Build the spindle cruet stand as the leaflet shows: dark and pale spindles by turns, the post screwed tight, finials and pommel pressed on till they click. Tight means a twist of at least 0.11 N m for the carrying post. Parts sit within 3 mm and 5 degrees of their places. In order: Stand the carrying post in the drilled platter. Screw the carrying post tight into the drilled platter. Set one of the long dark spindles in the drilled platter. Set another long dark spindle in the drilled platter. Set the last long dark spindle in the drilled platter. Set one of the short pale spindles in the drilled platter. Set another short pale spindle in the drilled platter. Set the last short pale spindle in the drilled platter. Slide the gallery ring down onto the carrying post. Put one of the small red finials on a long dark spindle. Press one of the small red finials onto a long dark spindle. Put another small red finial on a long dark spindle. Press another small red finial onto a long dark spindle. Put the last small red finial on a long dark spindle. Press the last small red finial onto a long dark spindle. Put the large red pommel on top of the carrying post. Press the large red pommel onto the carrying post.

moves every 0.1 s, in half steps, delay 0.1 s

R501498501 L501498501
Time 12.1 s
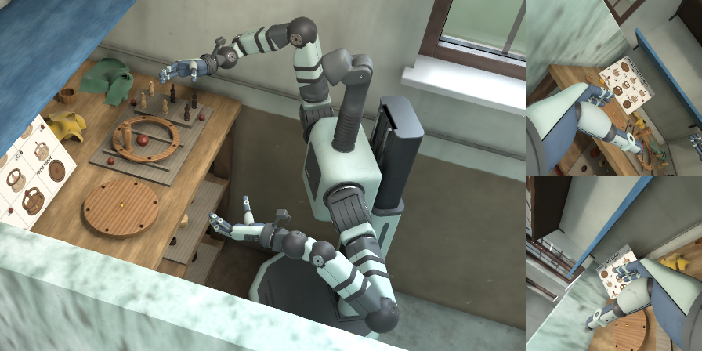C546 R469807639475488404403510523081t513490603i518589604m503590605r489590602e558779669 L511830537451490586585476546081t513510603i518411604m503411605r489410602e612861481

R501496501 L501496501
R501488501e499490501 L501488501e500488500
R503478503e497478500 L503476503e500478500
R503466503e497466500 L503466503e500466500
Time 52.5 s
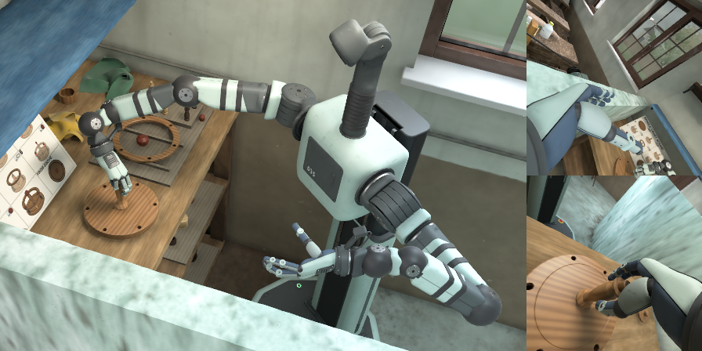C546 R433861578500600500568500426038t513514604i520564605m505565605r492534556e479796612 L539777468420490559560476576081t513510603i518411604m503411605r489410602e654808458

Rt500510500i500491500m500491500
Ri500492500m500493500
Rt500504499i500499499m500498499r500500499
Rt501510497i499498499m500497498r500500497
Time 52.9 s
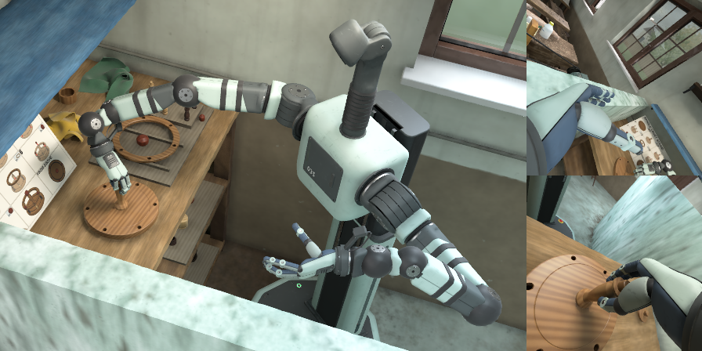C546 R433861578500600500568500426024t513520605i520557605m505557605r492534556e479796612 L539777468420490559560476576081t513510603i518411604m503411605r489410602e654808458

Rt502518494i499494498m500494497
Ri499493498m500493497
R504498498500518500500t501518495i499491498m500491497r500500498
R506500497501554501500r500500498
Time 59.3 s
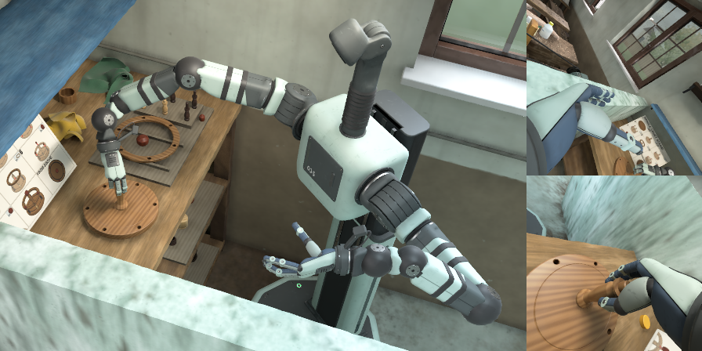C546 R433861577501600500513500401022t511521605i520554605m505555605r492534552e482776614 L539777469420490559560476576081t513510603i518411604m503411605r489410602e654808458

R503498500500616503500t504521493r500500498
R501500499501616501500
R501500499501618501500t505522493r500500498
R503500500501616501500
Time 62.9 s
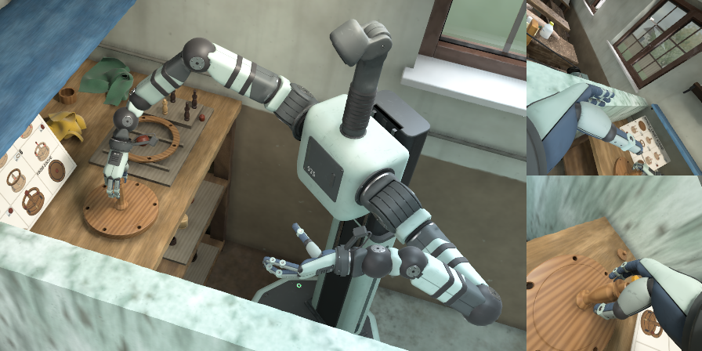C546 R433861577500600500495500400047t512510605i520569606m505569605r492534556e484771614 L539777468420490559560476576081t513510603i518411604m503411605r489410602e654808458

R503498500499392499500t500503500i500497500m500496500
R503500506501402499500i500499500m500499500e480616495
R502498510501418499500t500510499i500495500m500496499r500500499
R504496504499454499500t500501500i500498500m500498500r500501500
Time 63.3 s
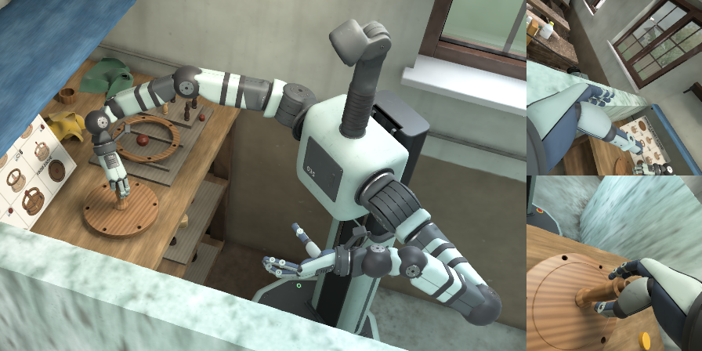C546 R433862577500600500563500422040t512514604i520567605m505567605r492534555e479794613 L539777468420490559560476576081t513510603i518411604m503411605r489410602e654808458

Rt500503500i500498500m500498500r500501500
Rt500498500r500500501
hold
Rt500501500i500498500m500498500
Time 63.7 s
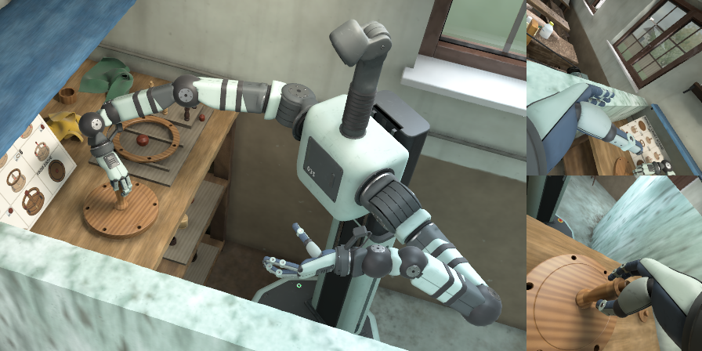C546 R433862578500600499568499426037t512515604i520565605m505565605r492534556e479796612 L539777469420490559560476576081t513510603i518411604m503411605r489410602e654808458

Rt500506500i500494500m500494500
Rt500509500i500491500m500491500
Rt500510500i500490500m500490500
Rt500502500i500499500m500499500r500500499
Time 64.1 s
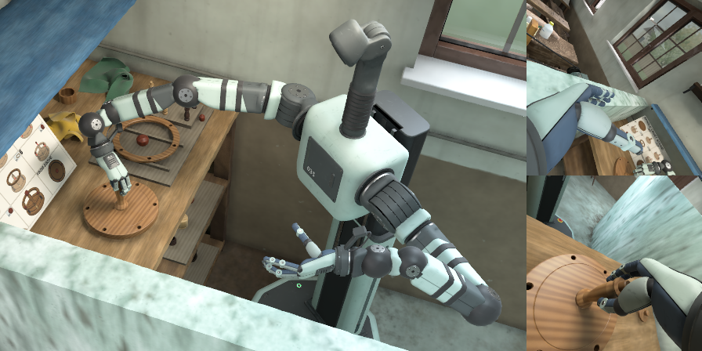C546 R433862578500600500567499426024t512520605i520557605m505557606r492534556e479796612 L539777468420490559560476576081t513510603i518411604m503411605r489410602e654808458

Rt501509497i499499499m500499498r500500498
Rt502516495i499495498m500495497r500500497
Rt502518494i499493498m500494497
R504496498500512500500t502519494i499491497m500491497r500500498
R506496497501548501500i499491498r500500498e505442515
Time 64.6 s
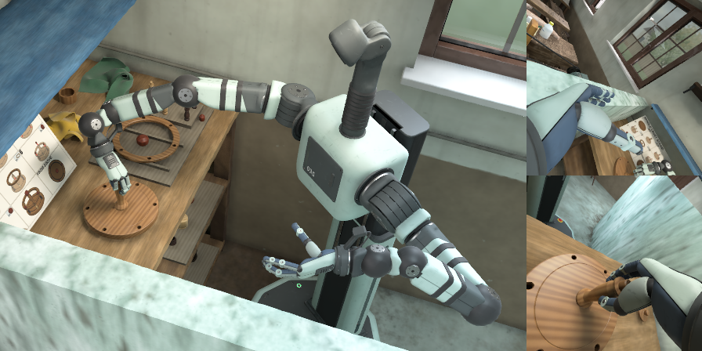C546 R433862578500600500567499426022t513522604i520556605m505557604r492534553e479795613 L539777469420490559560476576081t513510603i518411604m503411605r489410602e654808458

R506496497501586501500r500500498
R506496497499608501500m499493498r500500498
R504496498499616501500t502520494r500500498e533386503
R503496500500618500500
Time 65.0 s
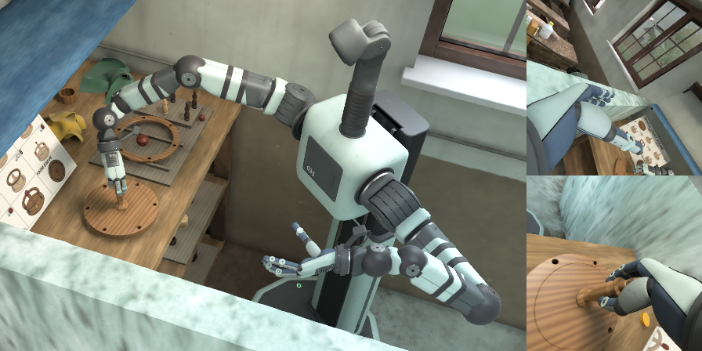C546 R433862577500600500509500400021t512521604i520555605m505556604r492534551e484772615 L539777469420490559560476576081t513510603i518411604m503411605r489410602e654808458

R503498500501618501500r500500498
R501498499501618501500
R503498500501618501500
R503498500501616501500m500492497r500501499
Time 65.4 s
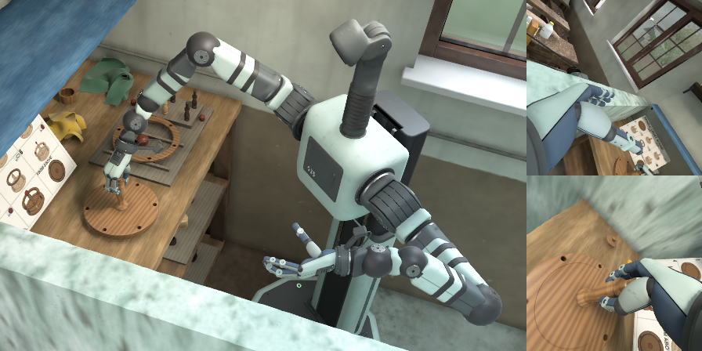C546 R433862577501600500430500429021t512522604i520556605m505556605r492534549e490758611 L539777468420490559560476576081t513510603i518411604m503411605r489410602e654808458

R503498500501614501500
R500496500501614501500
R500496500501612501500
R500496500501614501500t503518494i498491497r500501499
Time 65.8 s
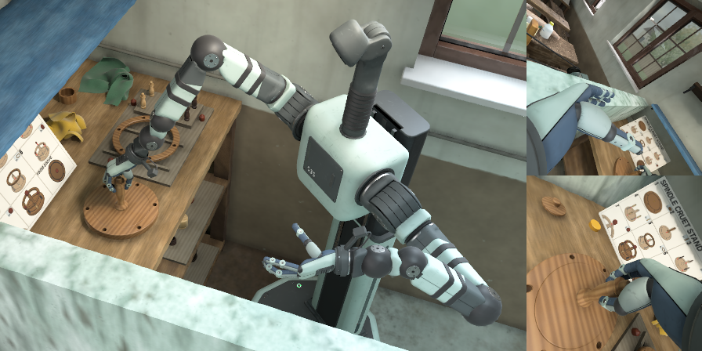C546 R433862577501600500400501504021t512522604i520556605m505556605r492535548e493755593 L539777468420490559560476576081t513510603i518411604m503411605r489410602e654808458

R501496501501618501500
R500496503501618501500
R501494501501616501500t502517495i499492498m500493497
R504494501500586503500t501508498i500496499m500497499
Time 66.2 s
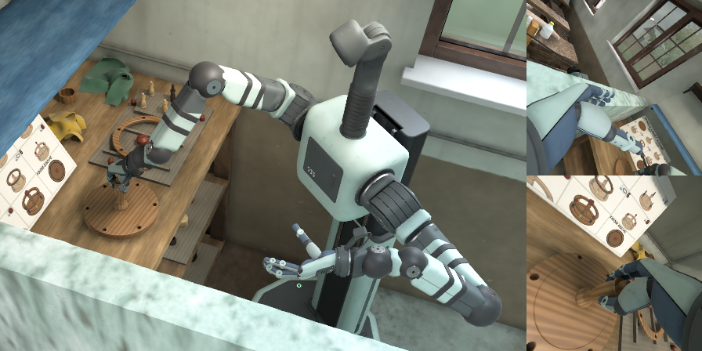C546 R433862577501600500437500578021t512522604i520556605m505556605r492536547e492767577 L539777468420490559560476576081t513510603i518411604m503411605r489410602e654808458

R506496500499538501500t500499500i501500500m500501500
Ri500501500
R504496501t500499500
Rt500499500i499500500m500500499
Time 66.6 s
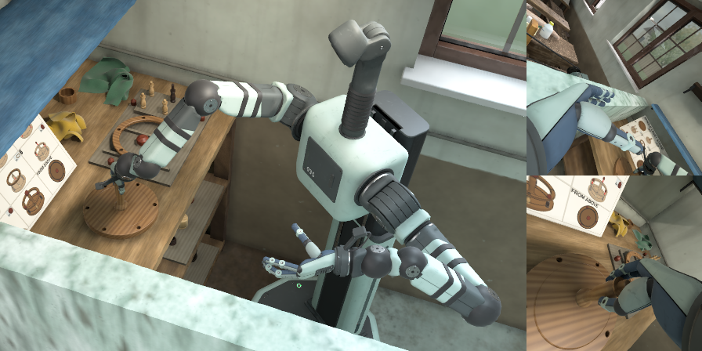C546 R433862577500600500461500592025t512521604i521558605m505558605r492536547e491770575 L539777468420490559560476576081t513510603i518411604m503411605r489410602e654808458

Rt500498500i499501500m500502500
Rt500494500i499505500m500506500r500499501
Ri499506499m500507500r500499504
Rm500504500r500499505
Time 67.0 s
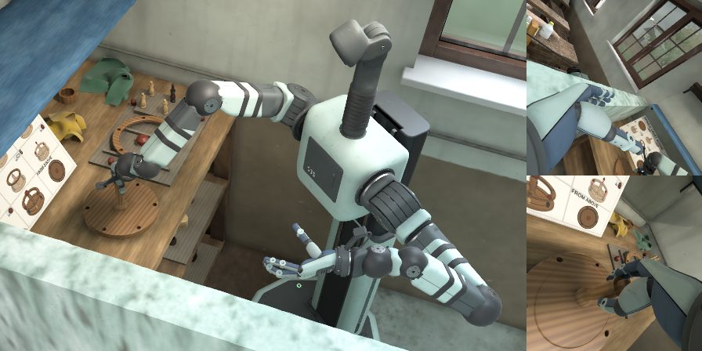C546 R433862577500600500461500592032t512517604i520562606m505562605r492535547e492770575 L539777468420490559560476576081t513510603i518411604m503411605r489410602e654808458

R502500504500498500500t500499500i500501500m500500501r500499505
R499500504500466500500t500497500i500502500m500502500r500499504
R497500503500420500500t500494500i500505500m500506500r500499503
R500498503500390500500i500505500r500500502
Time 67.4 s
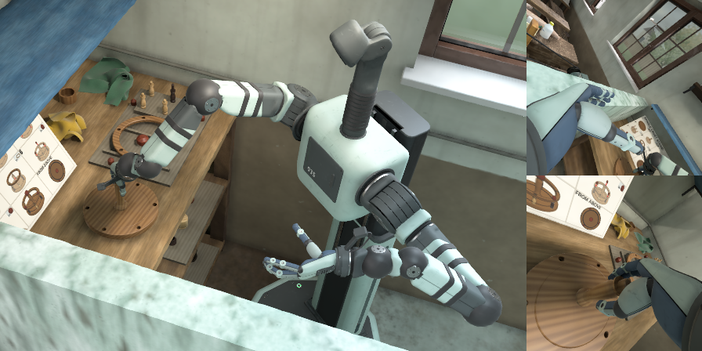C546 R433862577500600500445500584039t512514604i520566605m505565605r492534554e492765579 L539777468420490559560476576081t513510603i518411604m503411605r489410602e654808458

R503498503499382499500
R503500503499384499500m500501500r500500501
R501502501499386499500
R500502503499390499500
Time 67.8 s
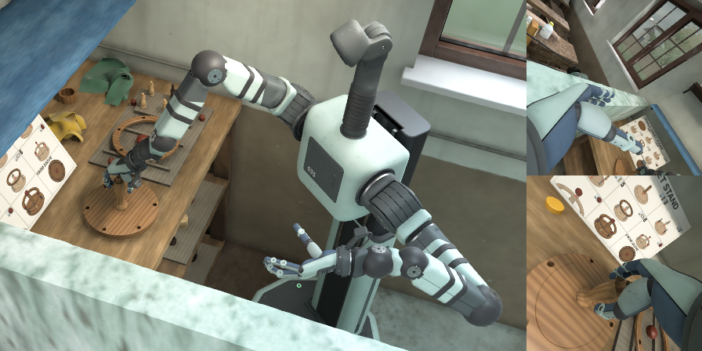C546 R434862577501600500401501513048t512509604i520570605m505570605r492534555e493755595 L539777468420489559560476576081t513510603i518411604m503411605r489410602e654808458

R500500503499390499500
R500498503497386500500
R501498501497382500500
R500500503499382499500
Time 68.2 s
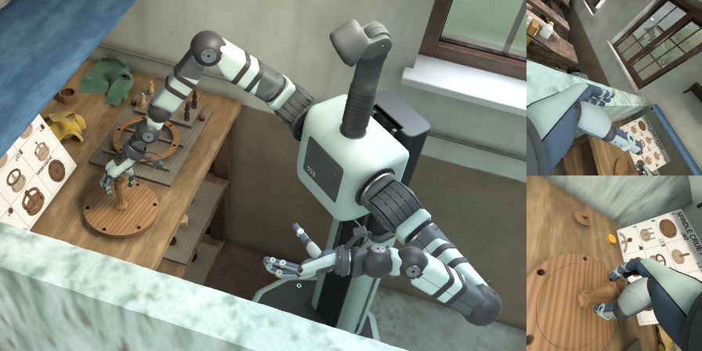C546 R433861577500600500423500436048t512509604i520570605m505570605r492534555e490759612 L539777468420490559560476576081t513510603i518411604m503411605r489410602e654808458

R500500503499382499500
R502500504500382500500t501502500i500499500
R503500503500382500500t501507500i500497500m500497500r500500499
R503498503500390497500t500503500r499500500
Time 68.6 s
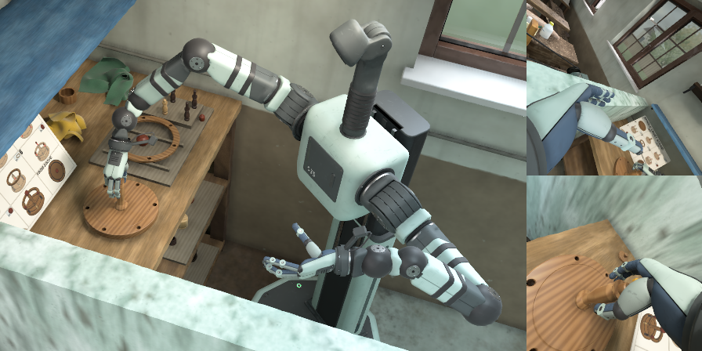C546 R433861577500600500499500400047t512510604i520569605m505570605r492534555e483775614 L539777468420490559560476576081t513510603i518411604m503411605r489410602e654808458

R502500504501396499500t500500501i500499500r499500500e473622497
R500500508500408500500t500506499i500497500m500497499r500501500e487602485
R503496506499444499500t500501500i500499500m500499500r501500500
R506496503500480497500t500503500i500498500m500498500
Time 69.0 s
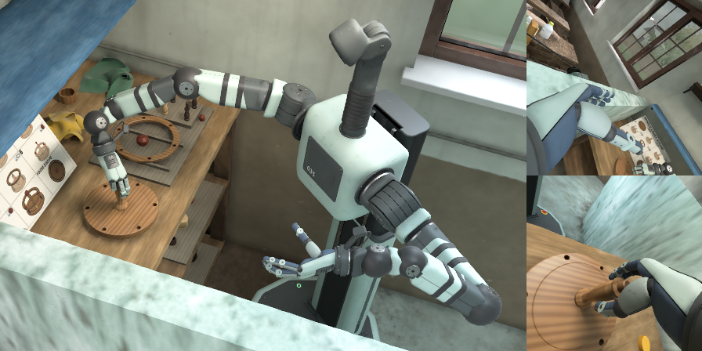C546 R433862578500600499565500424038t513515604i520566605m505566605r491534555e479794612 L539777468420490559560476576081t513510603i518411604m503411605r489410602e654808458

Rt500509499i500495500m500494500r500500499
Rt500499500i500499500m500499500r500500501
Rt500499500i500499500m500499500r500500501
R503498500i500497500m500498500
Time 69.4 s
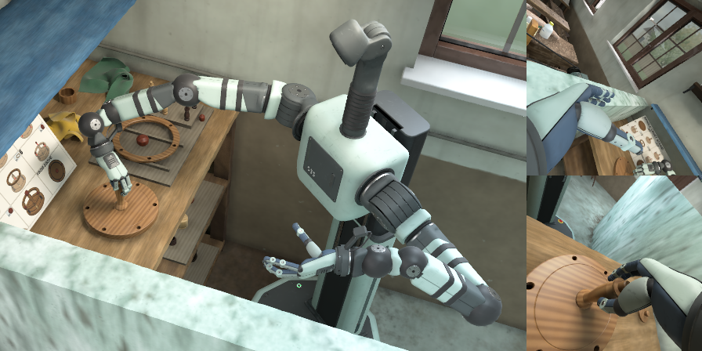C546 R433861578501600500568499426033t513518604i520563605m505563605r492534555e479795612 L539777469420490559560476576081t513510603i518411604m503411605r489410602e654808458

Rt500499500i500493500m500493500
Ri500491500m500491500
Rt500502500i500501500m500501500
Rt501511498i500499499m500499499r500500498
